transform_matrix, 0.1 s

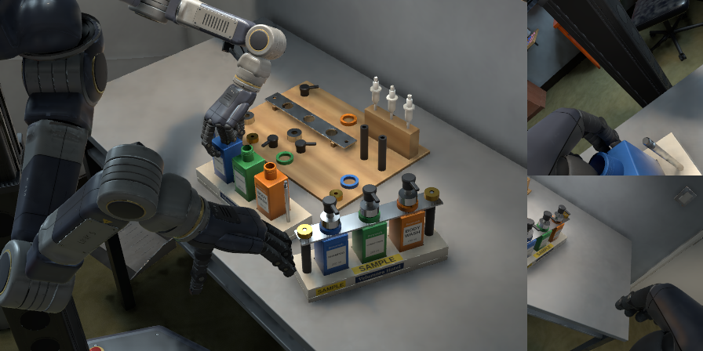R 271 -521 384, 0 0 -100, 98 20 0, 96, tips 15 -12 123, 21 106 124, 4 106 125, -13 107 122, -28 104 102. L 330 120 117, 0 -1 -100, 90 44 -1, 44, tips 15 -16 124, 24 -75 125, 6 -75 125, -10 -42 56, -22 -42 51. Base. Camera 212 -1287 1160, 10 77 -63, 98 -19 -7
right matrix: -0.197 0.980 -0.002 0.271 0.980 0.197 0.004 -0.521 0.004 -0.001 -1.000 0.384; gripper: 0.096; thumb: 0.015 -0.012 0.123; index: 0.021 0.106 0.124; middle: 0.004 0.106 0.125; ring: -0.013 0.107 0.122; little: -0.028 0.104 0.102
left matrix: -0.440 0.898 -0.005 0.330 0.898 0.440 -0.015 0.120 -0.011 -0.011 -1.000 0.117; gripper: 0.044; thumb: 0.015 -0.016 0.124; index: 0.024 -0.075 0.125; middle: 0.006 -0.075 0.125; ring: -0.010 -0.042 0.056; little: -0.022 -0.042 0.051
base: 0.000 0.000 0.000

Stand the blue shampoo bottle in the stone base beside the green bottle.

right matrix: -0.197 0.980 -0.002 0.271 0.980 0.197 0.004 -0.522 0.004 -0.001 -1.000 0.384
left matrix: -0.441 0.898 -0.003 0.331 0.898 0.440 -0.015 0.120 -0.012 -0.010 -1.000 0.114; gripper: 0.029; thumb: 0.017 -0.045 0.117; index: 0.022 -0.060 0.122; middle: 0.006 -0.061 0.121; ring: -0.011 -0.041 0.057; little: -0.021 -0.041 0.051
